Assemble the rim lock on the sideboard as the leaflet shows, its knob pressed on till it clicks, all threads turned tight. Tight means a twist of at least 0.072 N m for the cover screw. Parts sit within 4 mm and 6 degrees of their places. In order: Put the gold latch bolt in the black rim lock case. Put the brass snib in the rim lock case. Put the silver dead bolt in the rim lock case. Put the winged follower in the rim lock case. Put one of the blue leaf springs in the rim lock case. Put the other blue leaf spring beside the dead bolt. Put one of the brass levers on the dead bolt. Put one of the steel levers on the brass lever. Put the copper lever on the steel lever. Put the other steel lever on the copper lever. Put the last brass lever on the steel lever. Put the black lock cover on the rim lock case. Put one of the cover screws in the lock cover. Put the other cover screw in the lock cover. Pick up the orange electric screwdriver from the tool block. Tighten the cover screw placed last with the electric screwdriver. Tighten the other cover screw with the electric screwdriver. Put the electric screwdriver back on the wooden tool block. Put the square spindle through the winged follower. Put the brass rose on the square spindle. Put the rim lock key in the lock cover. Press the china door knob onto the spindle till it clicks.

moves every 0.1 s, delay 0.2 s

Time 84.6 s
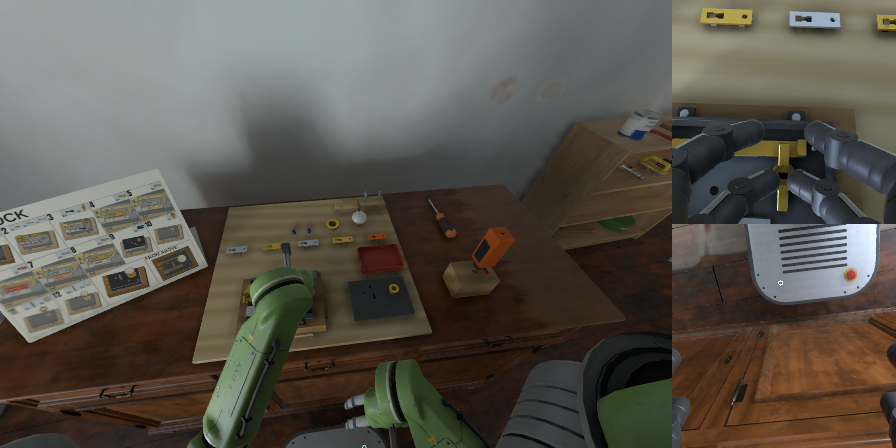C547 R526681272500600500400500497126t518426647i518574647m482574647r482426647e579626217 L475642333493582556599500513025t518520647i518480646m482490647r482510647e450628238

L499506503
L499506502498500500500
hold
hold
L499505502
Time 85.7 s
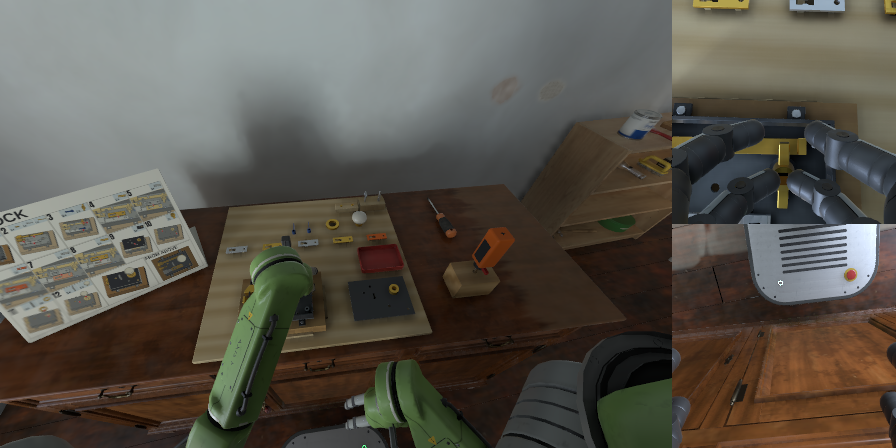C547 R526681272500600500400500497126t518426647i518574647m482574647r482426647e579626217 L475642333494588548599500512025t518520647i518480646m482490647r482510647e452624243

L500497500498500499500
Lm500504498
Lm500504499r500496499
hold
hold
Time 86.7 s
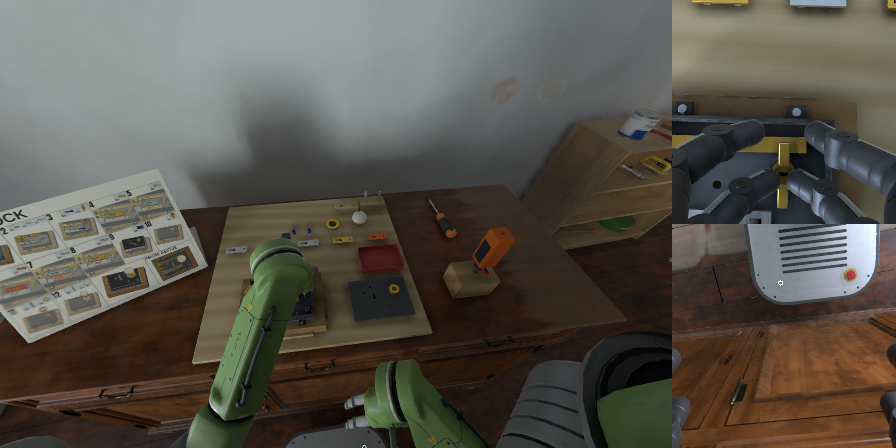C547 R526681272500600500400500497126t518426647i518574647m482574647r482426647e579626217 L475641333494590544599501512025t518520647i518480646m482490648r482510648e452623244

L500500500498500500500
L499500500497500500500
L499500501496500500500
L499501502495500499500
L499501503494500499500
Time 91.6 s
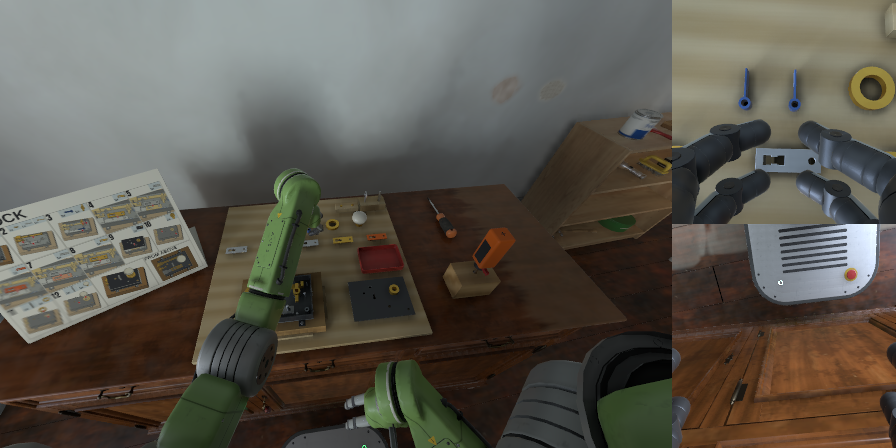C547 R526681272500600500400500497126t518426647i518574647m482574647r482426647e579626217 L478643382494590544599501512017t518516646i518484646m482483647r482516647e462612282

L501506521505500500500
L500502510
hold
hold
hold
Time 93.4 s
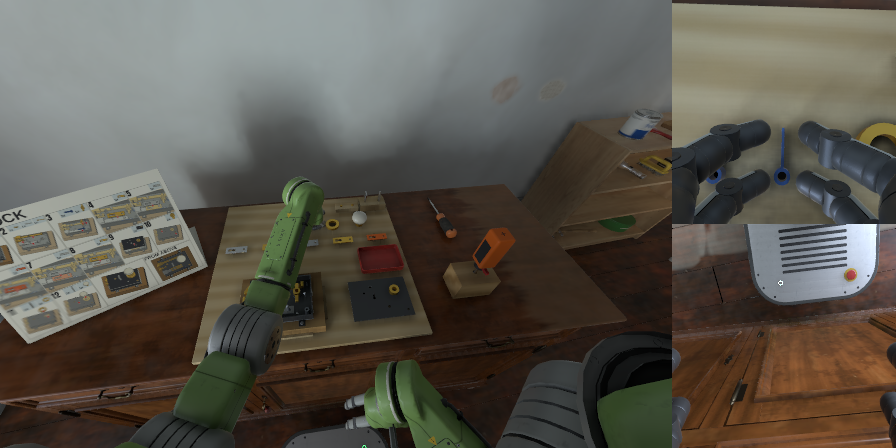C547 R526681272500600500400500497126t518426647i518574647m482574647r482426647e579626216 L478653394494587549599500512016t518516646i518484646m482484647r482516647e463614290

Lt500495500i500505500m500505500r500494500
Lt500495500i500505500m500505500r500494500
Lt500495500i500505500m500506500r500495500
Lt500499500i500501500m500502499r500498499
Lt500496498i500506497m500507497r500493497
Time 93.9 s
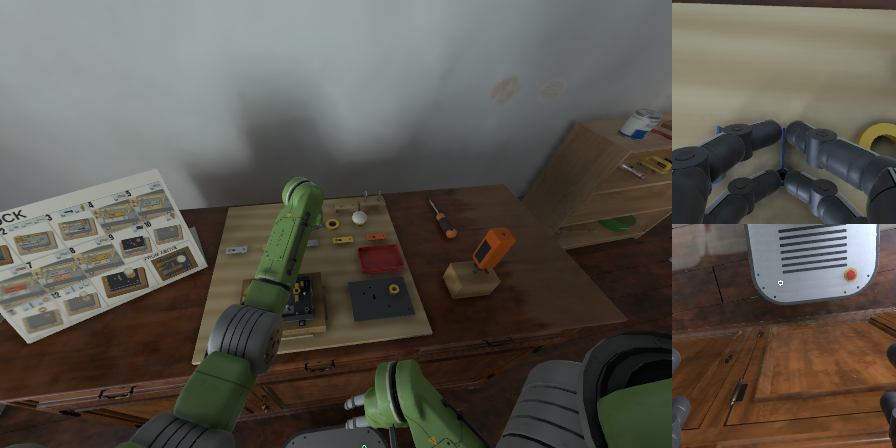C547 R526681272500600500400500497126t518426647i518574647m482574647r482426647e579626216 L478653394494587549599500512002t518508646i518491647m482491647r482508647e463614290

Lt500495497i500509496m500510495r500490495
hold
Lt500498499i500505498m500506497r500493497
Li500504498
L499499499
L499496499
L499490499
L500482498
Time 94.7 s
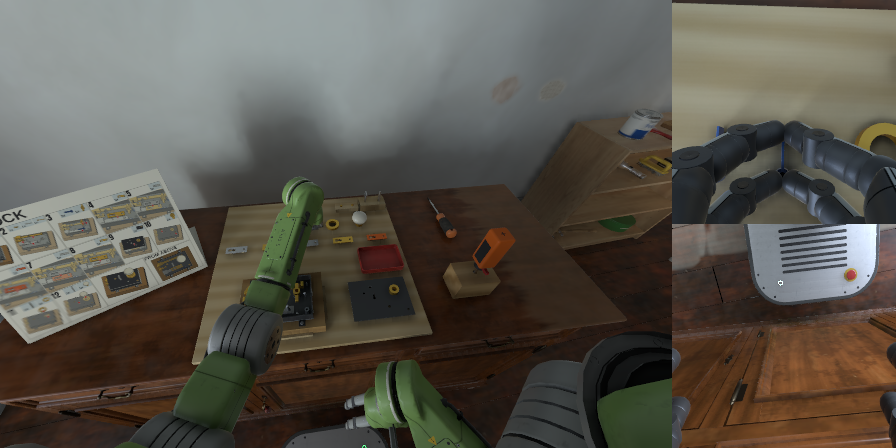C547 R526681272500600500400500497126t518426647i518574647m482574647r482426647e579626216 L478653394494587549599500512000t518506646i518493646m482492647r482507647e463614290

L500475496
L500473485t500498499
L501473471i500504499
L501479458
L501484450
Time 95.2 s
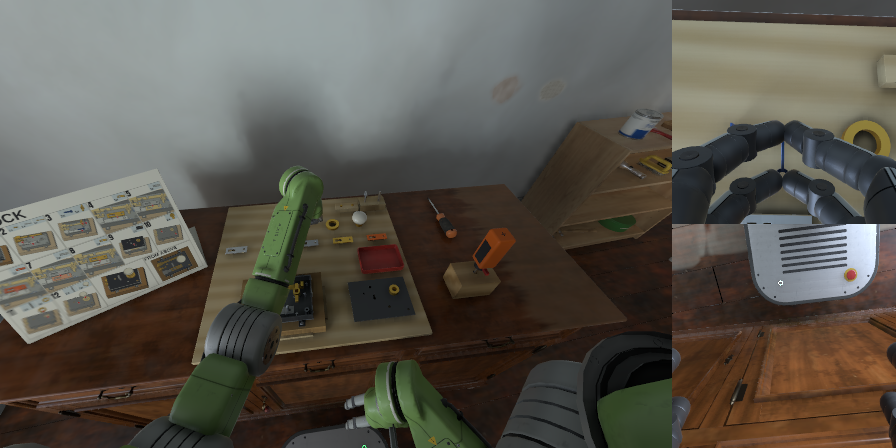C547 R526681271500600500400500497126t518426647i518574647m482574647r482426647e579626216 L478643390494587550599500512000t518506646i518493646m482492647r482507647e463611289

L501489447
L501490447
L502492447i500503498
L502494446
L502497446
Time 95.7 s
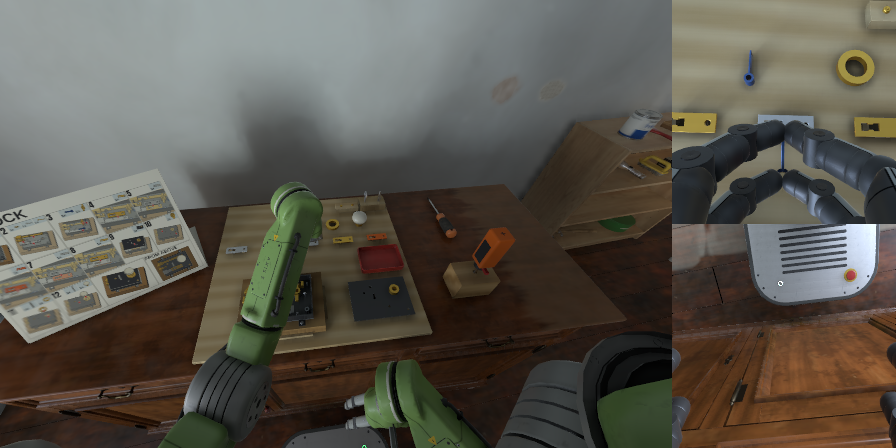C547 R526681272499600500400499497126t518426647i518574647m482574647r482426647e579626217 L479636366495586551599499512000t518506646i518493646m482492647r482507647e461616271

L501499447
L501500451
L501502456
L501505468
L501507481
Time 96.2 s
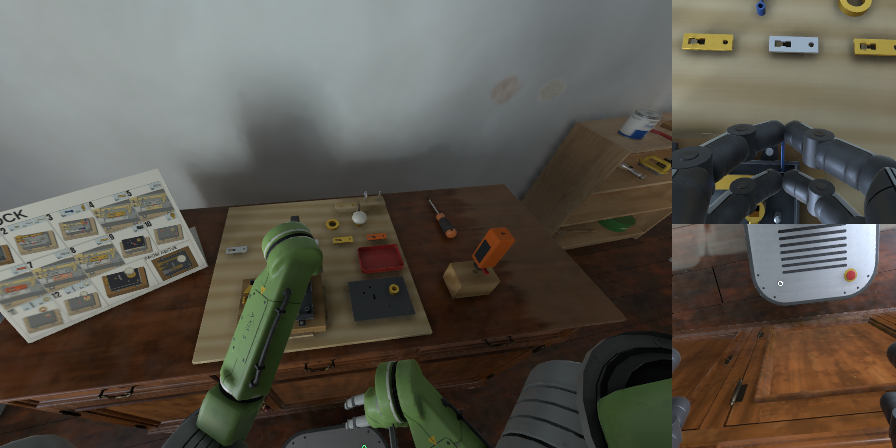C547 R526681272499600500400499497126t518426647i518574647m482574647r482426647e579626217 L480634340494586551599499512000t518506646i518493646m482492647r482507647e455618250

L500506492
L500503497
hold
hold
L499503499
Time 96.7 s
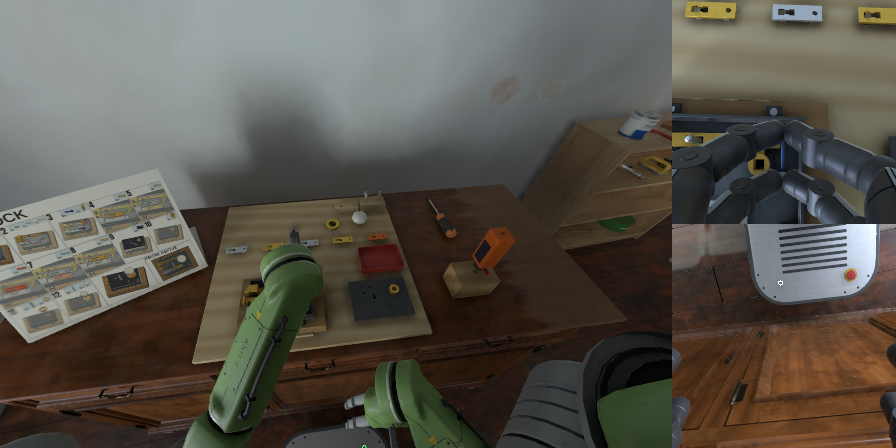C547 R526681272500600500400500497126t518426647i518574647m482574647r482426647e579626217 L481637332494586550599500512000t518506646i518493646m482492647r482507647e452619242

L499507499500499500500e500506499
L499508499
L500506500
L500504500
L500504499
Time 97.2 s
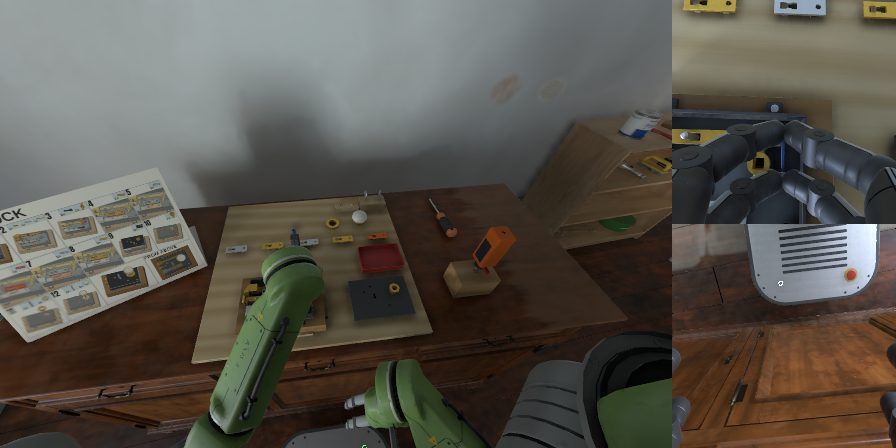C547 R526680272500600500400500497126t518426647i518574647m482574647r482426647e579626217 L481638332494587550599500513000t518506646i518493646m482492647r482507647e452620242

L499505499
L499506499
hold
hold
L500500500
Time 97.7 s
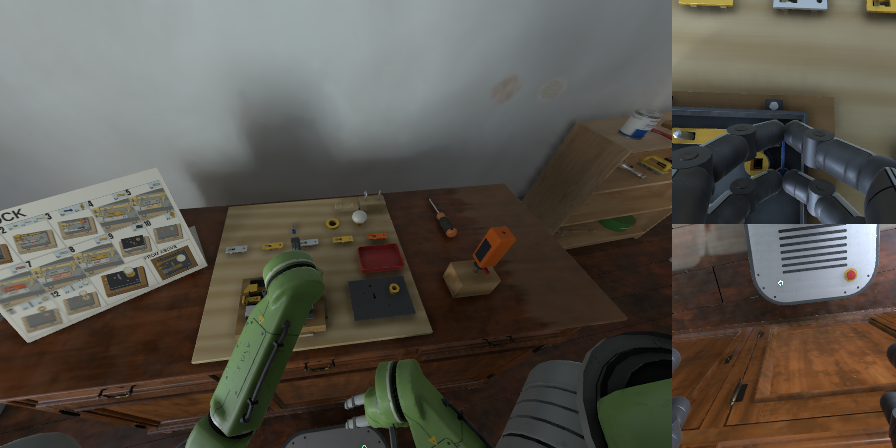C547 R526680272500600500400500497126t518426647i518574647m482574647r482426647e579626217 L480641332494587549599500513000t518506646i518493646m482492647r482507647e451621241

hold
Li500504499
Lt500499499i500503499m500505498r500495498
Lt500504500i500497500m500500499r500501499
Lt500509500i500492500m500493499r500508499
Lt500509501i500490501m500491500r500510500
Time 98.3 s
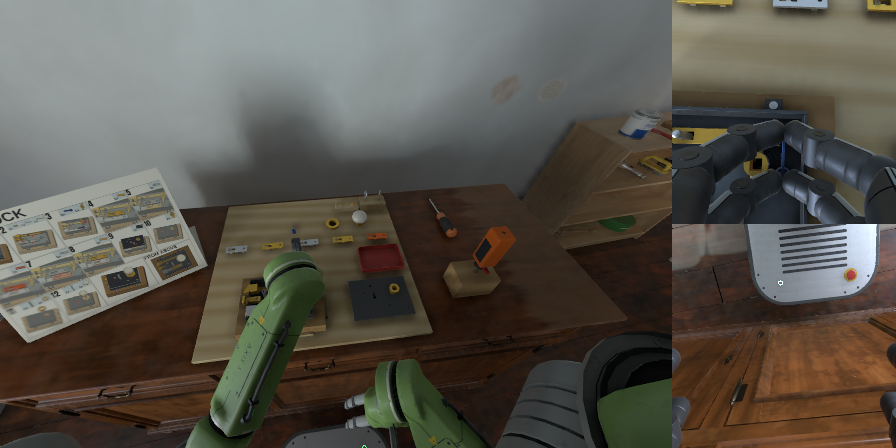C547 R526680272500600500400500497126t518426647i518574647m482574647r482426647e579626217 L481641332494587550599500513000t518506646i518493646m482492647r482507647e451621241

hold
Lr500509501
Lt500501500r500509502
Lr500510502
Lr500511503
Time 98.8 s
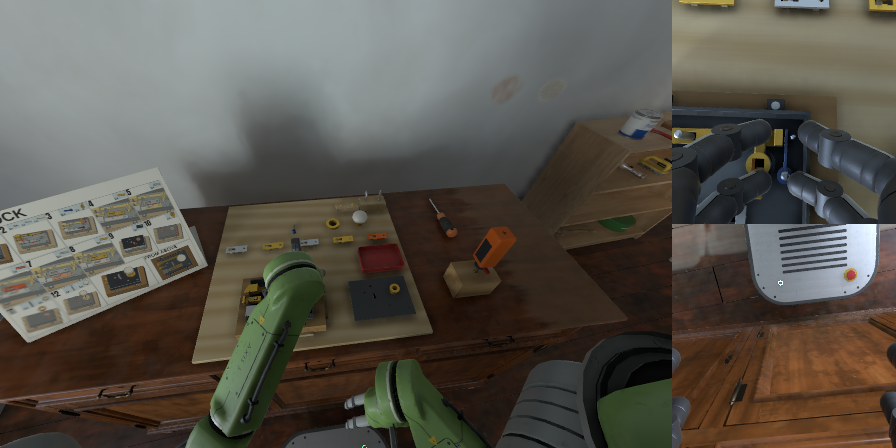C547 R526680272500600500400500497126t518426647i518574647m482574647r482426647e579626217 L480641332493587549599500513017t518516647i518484647m482484646r482511645e452621241

Lr500512503
L501499500m500498501r500513504
Lr500514504
Lr500514504
L502499500m500498501r500515504
hold
L502499500m500498501r500516504
Lm500498500r500516503
L502499500m500498500r500517503
L502498500r500517503
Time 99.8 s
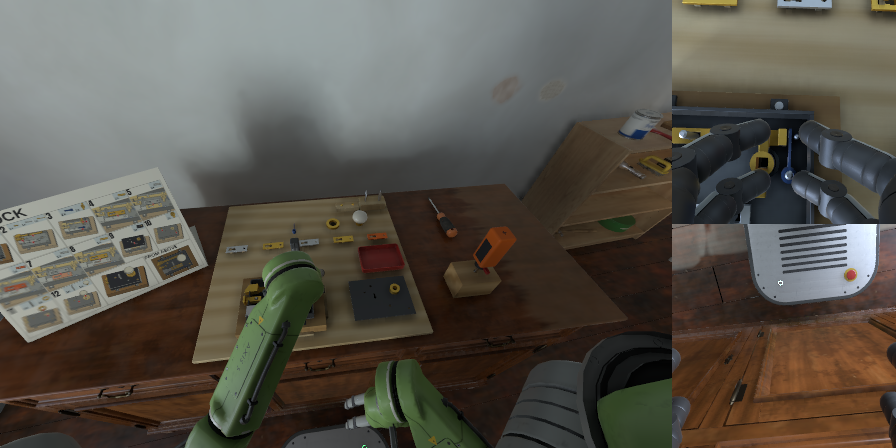C547 R526680272500600500400500497126t518426647i518574647m482574647r482426647e579626217 L480641332493587549599501513018t518517647i518483647m482483647r482514646e452621241

L502496500m500500499r500517503
L503493500m500501500
L502491500
L501491500r500496500
L499494500r500489498
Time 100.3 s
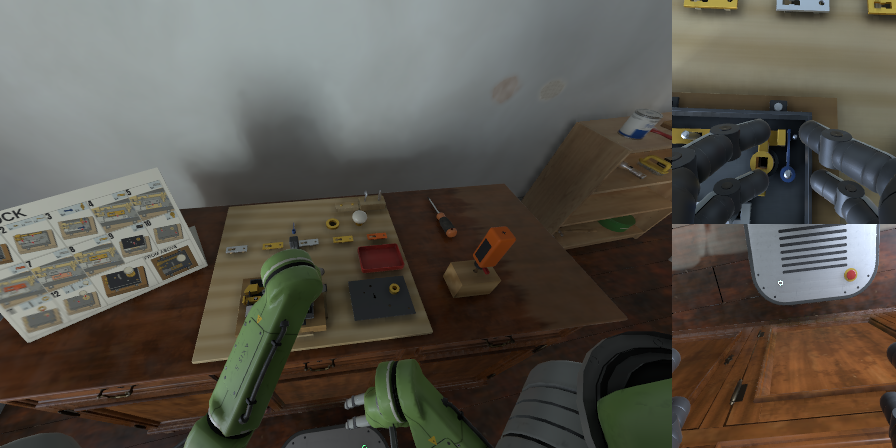C547 R526680272500600500400500497126t518426647i518574647m482574647r482426647e579626217 L480639332494587549599500513018t518517647i518483647m482482647r482529649e451621241

Lr500488498
hold
Lr500496499
L500499502501501500500t500506500i500494500m500495500r500504500
L499496505501504500500t500511500i500489500m500490500r500510500
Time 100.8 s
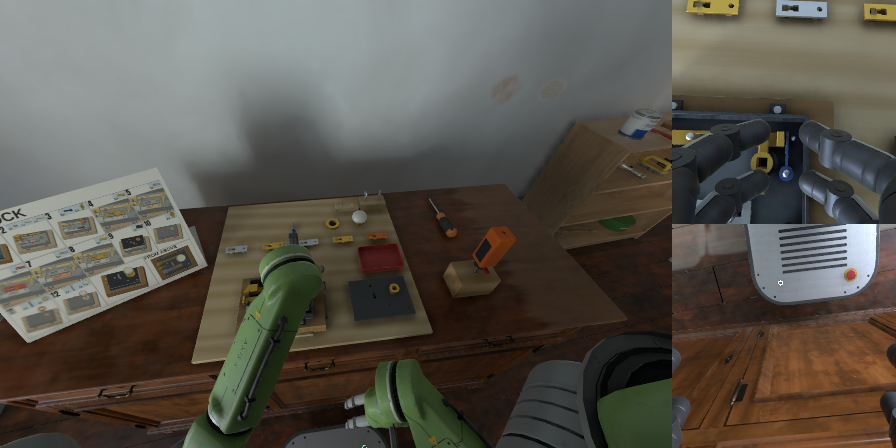C547 R526680272500600500400500497126t518426647i518574647m482574647r482426647e579626217 L480637332494587549599500513018t518517647i518483647m482483647r482519647e452620242

L497496511500508500500
L495497517500513500500
L494499522500516500500
L494500525500518500500
L494500526500519500500
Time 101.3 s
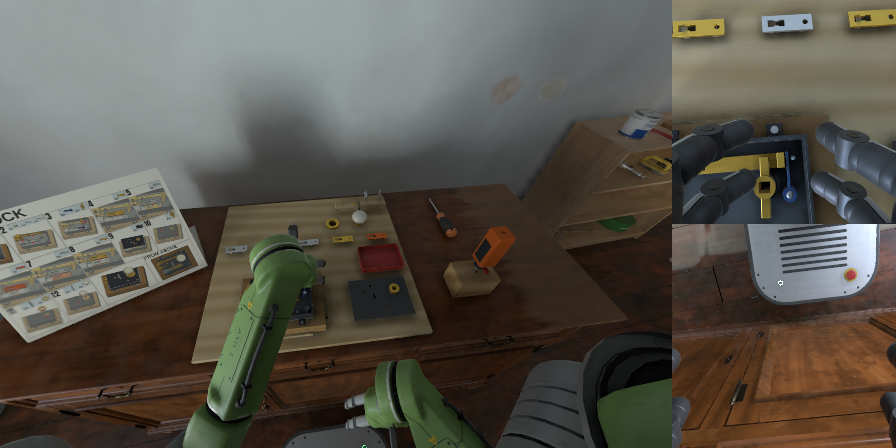C547 R526680272500600500400500497126t518426647i518574647m482574647r482426647e579626217 L479636338501586550600500499039t518527647i518473647m482473647r482527647e452620244

L494500526500519500500
L493499526501519500500
L493499526501520500500
L493500526501520500500
L493501527500519500500
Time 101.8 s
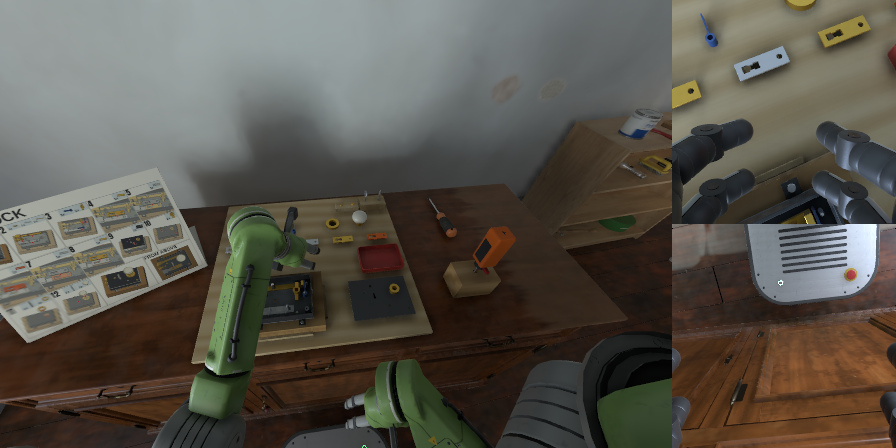C547 R526680272500600500400500497126t518426647i518574647m482574647r482426647e579626217 L476636351517587547594500466039t518528647i518472647m482473647r482528647e453619254

L494503527500519499500
L494504526501519499500
L493505526501519500500
L493505526501519500500
L494506526501519500500
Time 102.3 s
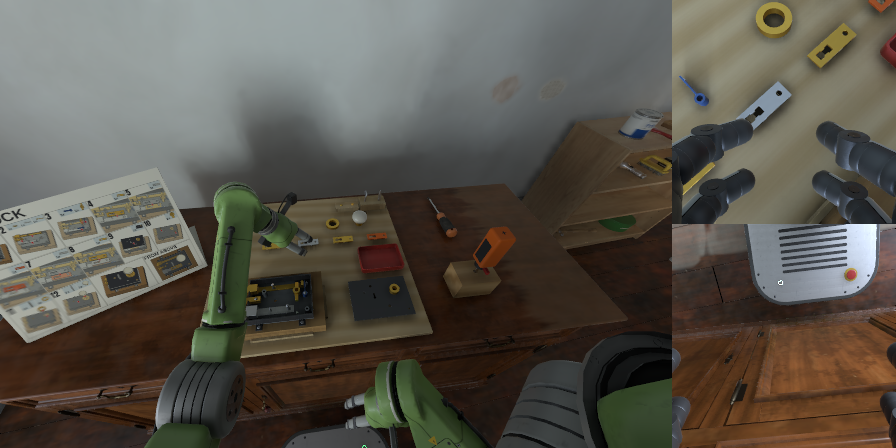C547 R526680272500600500400500497126t518426647i518574647m482574647r482426647e579626217 L474638363531587539578499438039t518528647i518472647m482473647r482528647e451616270

L494507526501519500500
L494507526500519500500
L494507526500519500500
L494507526501519500500
L494507526501519500500
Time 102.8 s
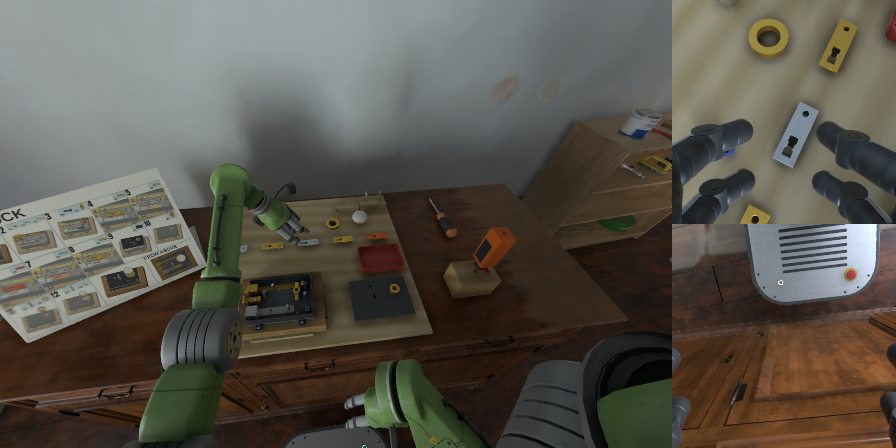C547 R526680272500600500400500497126t518426647i518574647m482574647r482426647e579626217 L471641379544587524549499413039t518528647i518472647m482473647r482528647e448609288

L495506525501518501500
L496505523501516501500
L496505519501513500500
L497504513501510500500
L498502507501506501500
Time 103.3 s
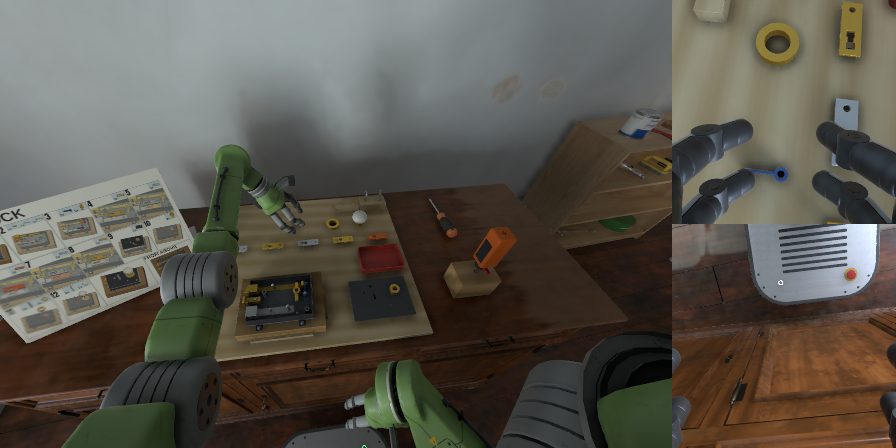C547 R526680272500600500400500497126t518426647i518574647m482574647r482426647e579626216 L469645391549587509519499402039t518528647i518472647m482473647r482528647e444597307

hold
hold
hold
hold
hold
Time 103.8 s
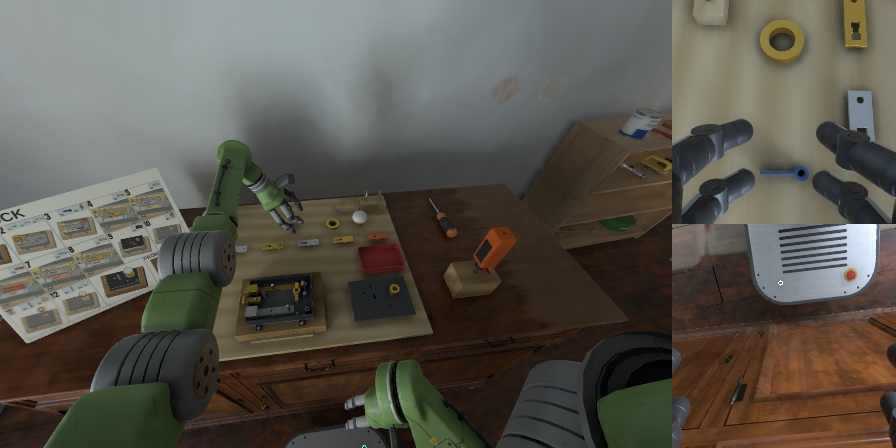C547 R526680271500600500400500497126t518426647i518574647m482574647r482426647e579626216 L468646394550587506512500401039t518528647i518472647m482473647r482528647e443591314

hold
L500499498
hold
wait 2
L500506499
L500512499
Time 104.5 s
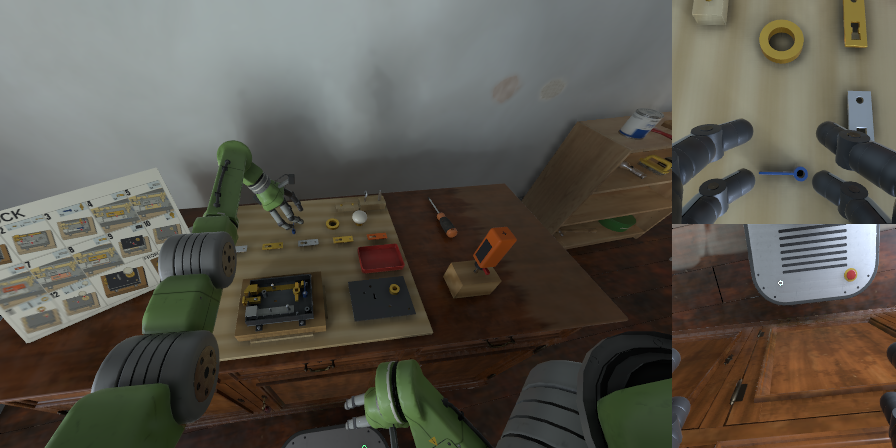C547 R526680271500600500400500497126t518426647i518574647m482574647r482426647e579626216 L468646394549587506512500401039t518528647i518472647m482473647r482528647e443591313

L500515498
L499513498
L499508498
hold
L500499499
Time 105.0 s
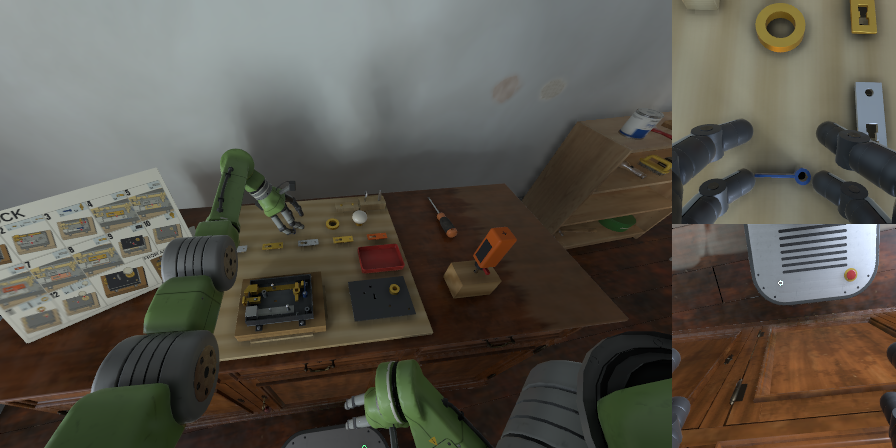C547 R526680271500600500400500497126t518426647i518574647m482574647r482426647e579626216 L468652394549587506512500401039t518528647i518472647m482473647r482528647e443593313

hold
Lt500497500i500504500m500503500r500496500
Lt500495500i500506500m500506500r500494500
Lt500495500i500506500
Lt500495500i500506500m500506500r500494500
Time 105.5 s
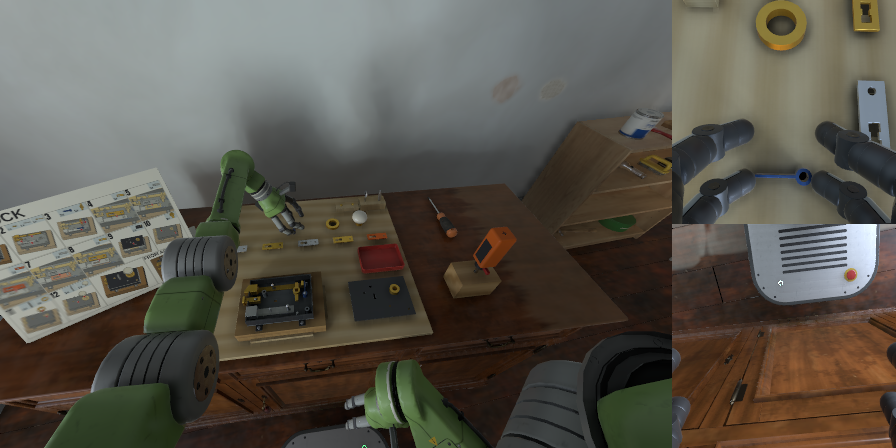C547 R526680271500600500400500497126t518426647i518574647m482574647r482426647e579626216 L468652394549587506512500401036t518526647i518474647m482474647r482526647e443594313

Lt500499499i500502499m500502499r500498499
Lt500496499i500506498m500507498r500493498
Lt500495498i500508497m500510497r500490497
Lr500490497
hold
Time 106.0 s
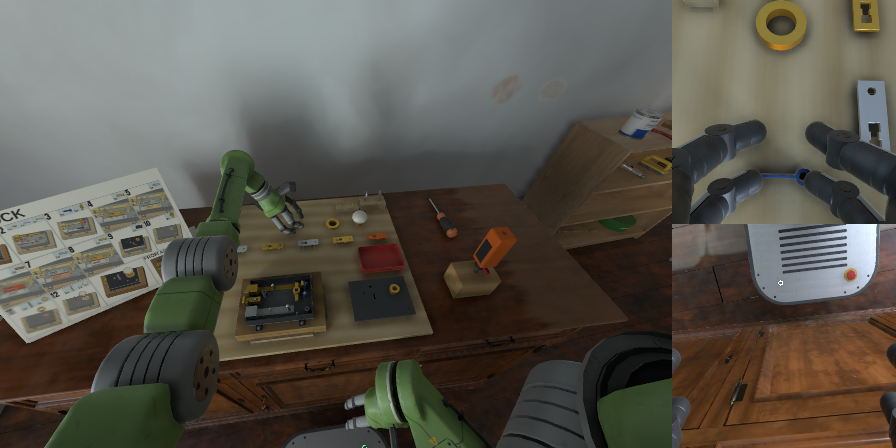C547 R526680271500600500400500497126t518426647i518574647m482574647r482426647e579626216 L468652394549587506512500401021t518520646i518482646m482478647r482522647e443594313

Lt500499500
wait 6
L500495499
L500489499
L500479498
L500473495500498500500
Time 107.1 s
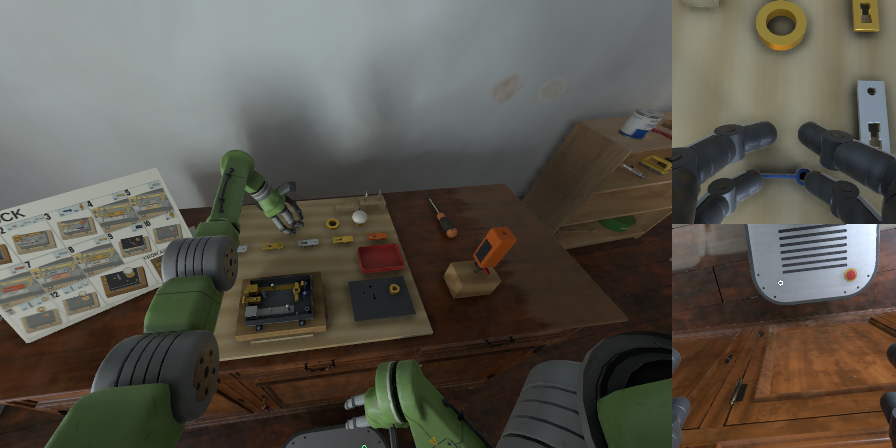C547 R526680271500600500400500497126t518426647i518574647m482574647r482426647e579626216 L468652394549587506512500401012t518516645i518488644m482478647r482522647e443594313

L501473485500493500500
L502479474500487499500
L502485466500482499500
L502489464499480500500
L503492464499481500500
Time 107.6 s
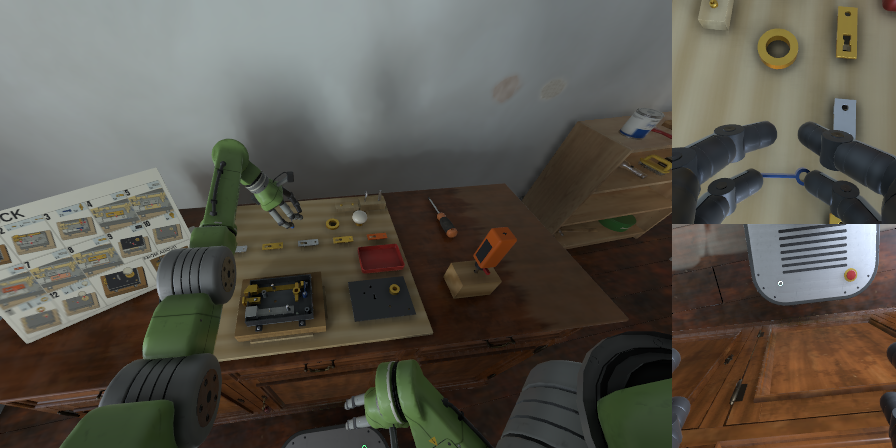C547 R526680271500600500400500497126t518426647i518574647m482574647r482426647e579626216 L469641389549587511522501402012t518516645i518488644m482478647r482522647e444596305

L503493465499481499500
L503494465499481499500
L503494465499480500500
L504494465499480500500
L504494465499480499500
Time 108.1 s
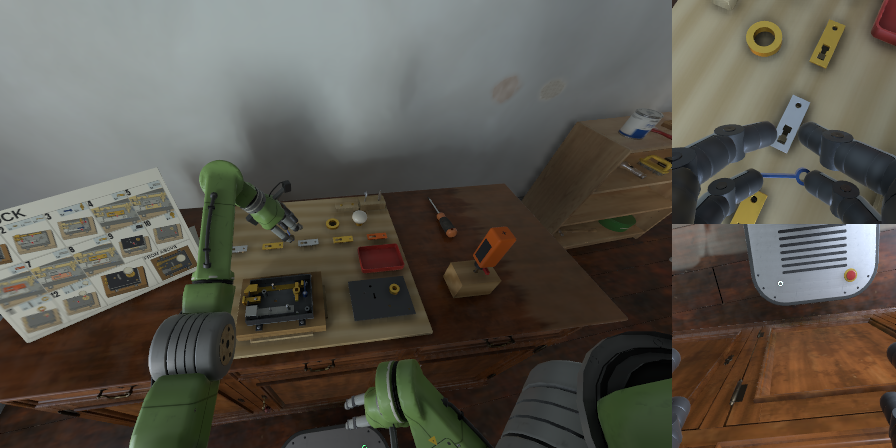C547 R526680272500600500400500497126t518426647i518574647m482574647r482426647e579626216 L469636372542586528554501416012t518516645i518488644m482478647r482522647e447606282

L503496465499481499500
L503498465499481500500
L503499465499480500500
L503500465499480500500
L503501466499480500500
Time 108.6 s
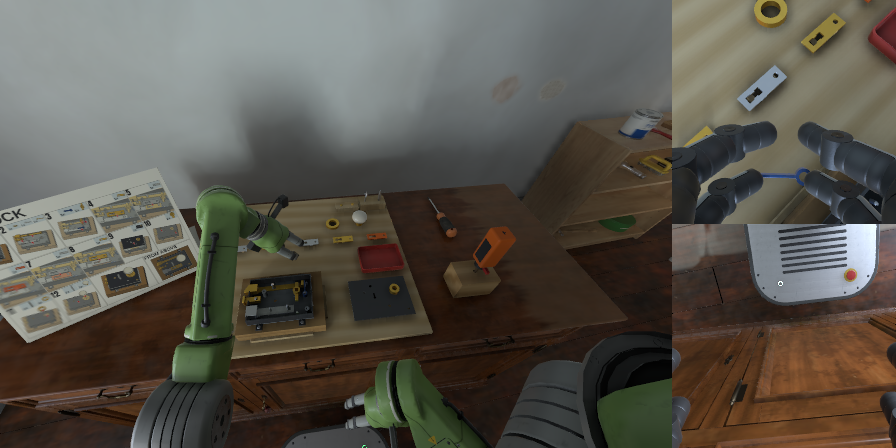C547 R526680272500600500400500497126t518426647i518574647m482574647r482426647e579626217 L471633355530586541580501440012t518516645i518488644m482478647r482522647e450612260

L504501466499481500500
L504501466499480500500
L503502466499480500500
L503502466499480500500
L503502466499480500500
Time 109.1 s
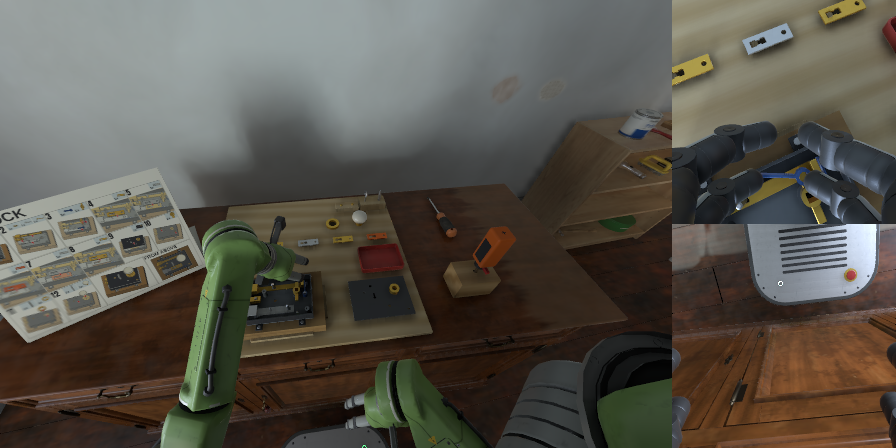C547 R526680272500600500400500497126t518426647i518574647m482574647r482426647e579626217 L472633338514586549596500471012t518516645i518488644m482478647r482522647e450616242

L503502468499481500500
L503502472499484500500
L502504479500488500500
L500507487500492500500
L500506494499496500500
